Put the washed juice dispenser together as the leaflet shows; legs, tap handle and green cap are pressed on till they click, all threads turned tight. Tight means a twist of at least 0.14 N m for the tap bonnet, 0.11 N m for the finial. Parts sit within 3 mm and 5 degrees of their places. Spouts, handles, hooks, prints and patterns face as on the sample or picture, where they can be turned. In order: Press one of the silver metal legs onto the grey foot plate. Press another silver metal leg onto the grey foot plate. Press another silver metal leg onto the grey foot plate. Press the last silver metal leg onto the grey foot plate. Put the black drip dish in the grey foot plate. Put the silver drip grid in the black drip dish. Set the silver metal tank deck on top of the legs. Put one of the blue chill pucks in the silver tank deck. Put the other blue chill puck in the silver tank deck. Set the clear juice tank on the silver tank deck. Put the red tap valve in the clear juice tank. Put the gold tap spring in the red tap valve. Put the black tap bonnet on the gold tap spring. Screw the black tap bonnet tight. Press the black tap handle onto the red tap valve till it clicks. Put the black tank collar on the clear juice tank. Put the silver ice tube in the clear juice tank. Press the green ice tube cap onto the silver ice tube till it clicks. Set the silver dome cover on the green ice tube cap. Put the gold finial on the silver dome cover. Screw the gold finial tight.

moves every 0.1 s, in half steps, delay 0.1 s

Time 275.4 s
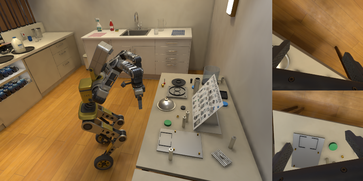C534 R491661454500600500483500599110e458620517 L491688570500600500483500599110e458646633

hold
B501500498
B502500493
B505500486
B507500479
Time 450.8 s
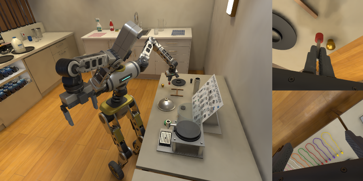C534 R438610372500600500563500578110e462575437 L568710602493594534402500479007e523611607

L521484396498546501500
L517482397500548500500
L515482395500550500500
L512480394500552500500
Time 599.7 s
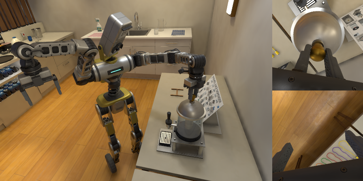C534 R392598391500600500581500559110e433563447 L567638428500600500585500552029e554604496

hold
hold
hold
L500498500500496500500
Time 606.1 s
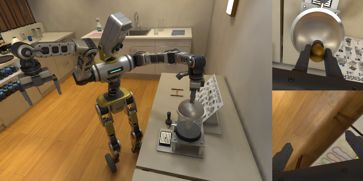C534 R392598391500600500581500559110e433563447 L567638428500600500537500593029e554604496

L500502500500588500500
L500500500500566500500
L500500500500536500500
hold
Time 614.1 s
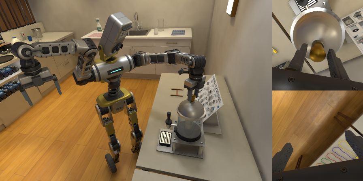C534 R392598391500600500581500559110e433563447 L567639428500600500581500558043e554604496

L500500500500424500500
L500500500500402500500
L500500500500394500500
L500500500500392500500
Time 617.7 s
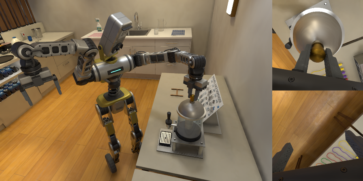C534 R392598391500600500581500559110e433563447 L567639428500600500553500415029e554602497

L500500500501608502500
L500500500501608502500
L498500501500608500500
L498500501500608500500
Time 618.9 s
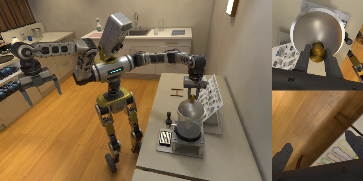C534 R392598391500600500581500559110e433563447 L567639428500600500405500531029e554603496

L501500502500608500500
L500500500500608500500
L500500500500608500500
L500500500500608500500
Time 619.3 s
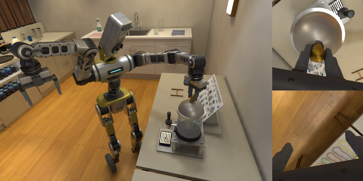C534 R392598391500600500581500559110e433563447 L567639428500600500458500591029e554604496

L500500500500608500500
L500500500500606500500
L500500500500606500500
L500500500500604500500
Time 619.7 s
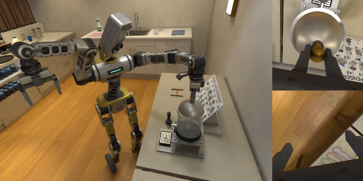C534 R392598391500600500581500559110e433563447 L567639428500600500537500593029e554604496

L500500500500588500500
L500500500500566500500
L500500500500536500500
L500500500500512500500
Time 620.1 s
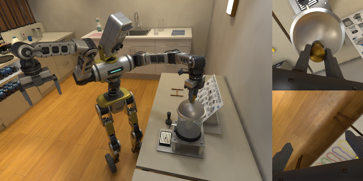C534 R392598391500600500581500559110e433563447 L567639428500600500582500557029e554604496

hold
hold
L500500500500500500514
hold
hold
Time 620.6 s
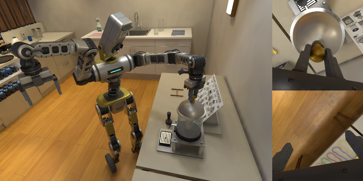C534 R392598391500600500581500559110e433563447 L567639428500600500583500555040e554604496

hold
L500500500500486500500
L500500500500462500500
L500500500500436500500
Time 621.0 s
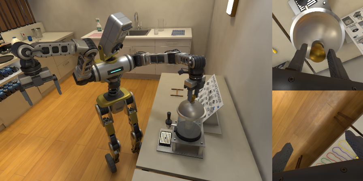C534 R392598391500600500581500559110e433563447 L567639428500600500581500559043e554604496

L500500500500412500500
L500500500500398500500e498492501
L500500500500392500500
L500498500500392500500
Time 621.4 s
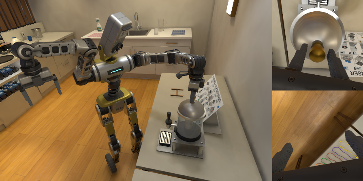C534 R392598391500600500581500559110e433563447 L567639428500600500532500595043e554604496

L499500498500392500500
L500500500500392500500
L500500500500394500500
L500500500499394498500
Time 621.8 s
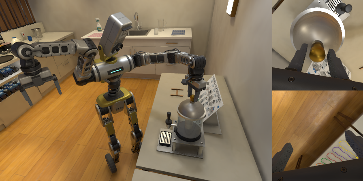C534 R392598391500600500581500559110e433563447 L567639428500600501453500588043e554603496

L500500500499392498500
L500500500500392500500
L500500500500392500500
L500500500500392500500
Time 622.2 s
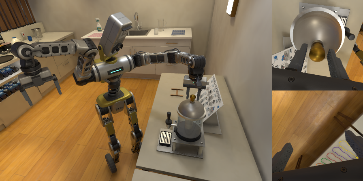C534 R392598391500600500581500559110e433563447 L567639428500600500404500526043e554603496

L500500500500392500500
L500500500500392500500
L500500500500392500500
L500500500500394500500
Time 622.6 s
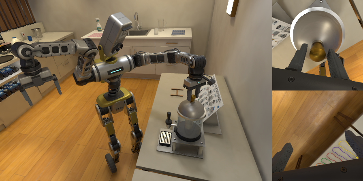C534 R392598391500600500581500559110e433563447 L567639428500600500415500448043e554603496

L500500500500394500500
L500500500500392500500
L500500500500392500500
L500500500500392500500
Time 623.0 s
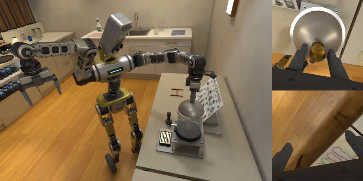C534 R392598391500600500581500559110e433563447 L567639428500600500480500402043e554603496

L500500500502392499500e498492504
L500500500502392499500
L500500500500394500500
L500500500500404500500
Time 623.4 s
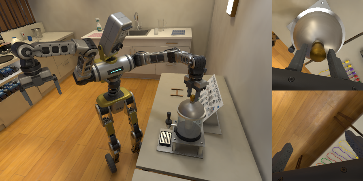C534 R392598391500600500581500559110e433563447 L567639428500600500558500418043e554602497

L500500500500422500500
L500500500500450500460
L500500500500478500460
L500500500500494500469
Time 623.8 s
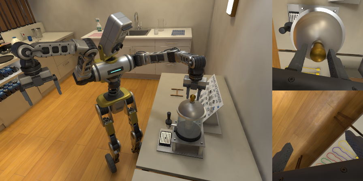C534 R392598391500600500581500559110e433563447 L567639428500600500593500463031e554601497

hold
L500500500500514500500
L500500500500538500500
L500500500500566500500
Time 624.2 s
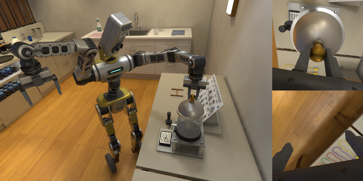C534 R392598391500600500581500559110e433563447 L567639428500600500592500462029e554601497

L500500500500590500500
L500500500500602500500
L500500500500606500500
L500500500500608500500
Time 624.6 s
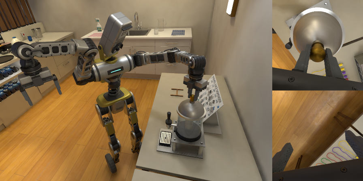C534 R392598391500600500581500559110e433563447 L567639428500600500553500415029e554602497

L500500500500608500500
L500500500500608500500
L500500500500608500500
L500500500500608500500
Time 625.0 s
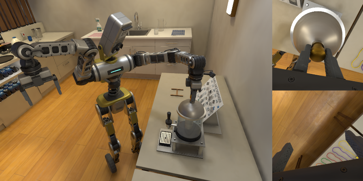C534 R392598391500600500581500559110e433563447 L567639428500600500474500403029e554602497

L500500500500608500500
L500500500500608500500
L500500500500608500500
L500500500500608500500
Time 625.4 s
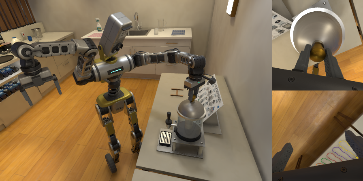C534 R392598391500600500581500559110e433563447 L567639428500600500412500453029e554603497

L500502500500608500500
L500504500500606500500
L500506500502606499500
L500510500502608499500
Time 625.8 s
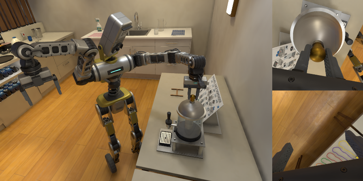C534 R392598391500600500581500559110e433563447 L567639428500600500405500531029e555604497

L500512500500608500500
L500514500500608500500
L500516500502608499500
L500516500502608499500
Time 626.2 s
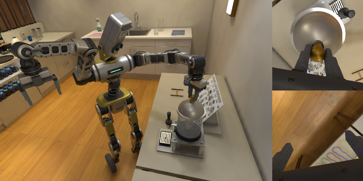C534 R392598391500600500581500559110e433563447 L567639428500600500457500591029e555604496

L500516500503610501500
L501516502503610501500
L501516502503608501500
L501516502503598501500
